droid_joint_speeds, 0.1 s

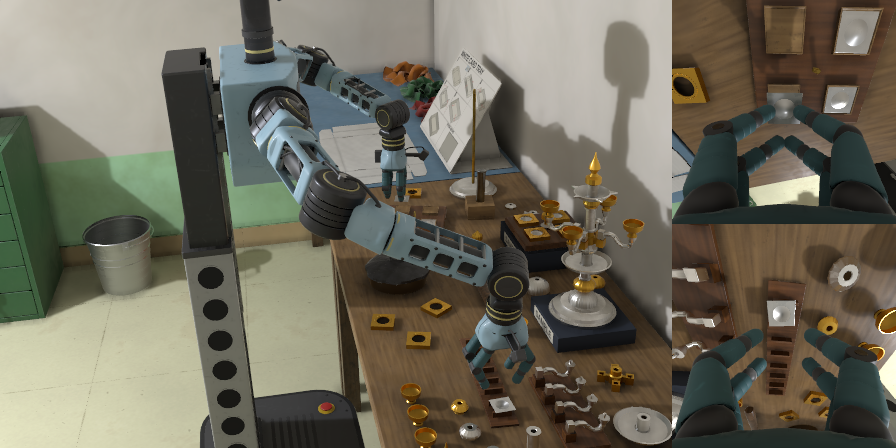R joints 46 81 -68 69 -80 70 -18, 396 -562 74, -1 14 -99, -100 -4 0, 42, tips 19 -29 131, 19 29 131, -19 29 131, -19 -29 131. L joints 54 65 -82 118 65 -76 127, 376 243 67, 0 0 -100, -32 -95 0, 17, tips 18 17 130, 19 -17 130, -19 -6 126, -19 8 126. Torso joints 724. Base. Camera 8 -1685 967, 9 89 -45, 99 -14 -6

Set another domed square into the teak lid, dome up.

[0.00, 0.00, 0.00, 0.00, 0.00, 0.00, 0.00, 0.63, 0.000, 0.000, 0.000, 0.000, 0.000, 0.000, 0.000, 0.000, 0.000, 0.000, 0.000, 0.000, -0.13, -0.08, -0.06, -0.15, -0.13, 0.15, -0.01, 0.98, 0.000, 0.000, 0.000, 0.000, 0.000, 0.000, 0.000, 0.000, 0.000, 0.000, 0.000, 0.000, 0.000, 0.000, 0.000, 0.00]
